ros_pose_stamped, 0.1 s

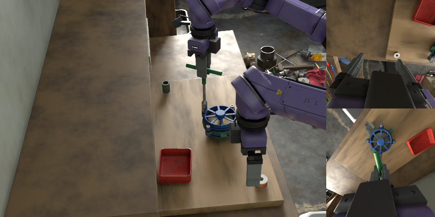R 495 -106 215, 1 -1 -100, 48 88 0, 11. L 410 261 205, 0 0 -100, 0 -100 0, 94. Base. Camera 538 1027 982, 6 -78 -62, -100 -1 -7
right_pose: {position: {x: 0.4954, y: -0.1062, z: 0.2147}, orientation: {x: 0.247, y: 0.969, z: -0.002, w: 0.004}}
right_gripper: {position: 0.0112}
left_pose: {position: {x: 0.4103, y: 0.2609, z: 0.2055}, orientation: {x: -1.000, y: 0.002, z: 0.000, w: 0.002}}
left_gripper: {position: 0.0940}
base: {forward: 0.0000, left: 0.0000, turn_left: 0.000}

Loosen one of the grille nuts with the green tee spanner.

right_pose: {position: {x: 0.4946, y: -0.1059, z: 0.2146}, orientation: {x: -0.043, y: 0.999, z: -0.001, w: 0.000}}
right_gripper: {position: 0.0002}
left_pose: {position: {x: 0.4100, y: 0.2608, z: 0.2057}, orientation: {x: -1.000, y: 0.002, z: 0.000, w: 0.002}}
base: {forward: -0.0002, left: 0.0000, turn_left: 0.000}
